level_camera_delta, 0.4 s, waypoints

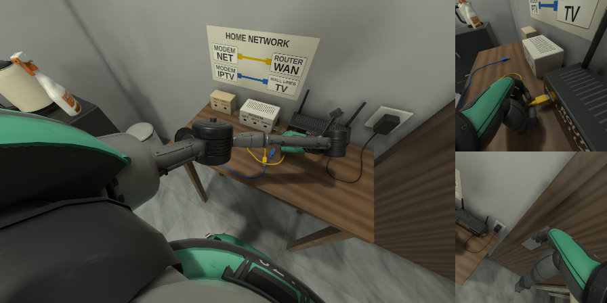R 535 3 107, 0 100 0, 48 0 88, 96, tips 15 -12 123, 21 106 124, 4 106 125, -13 107 122, -28 104 102. L 233 494 402, 22 89 40, 87 0 -49, 9, tips 17 -30 107, 18 -65 108, 6 -43 73, -10 -41 62, -22 -40 57. Base. Head 29 48. Camera 520, -4 80 60, 100 4 0

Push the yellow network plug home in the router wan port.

R500500500 L501500501500500500493t500495500i500506500m500500500r500501504l501500502 B500500500
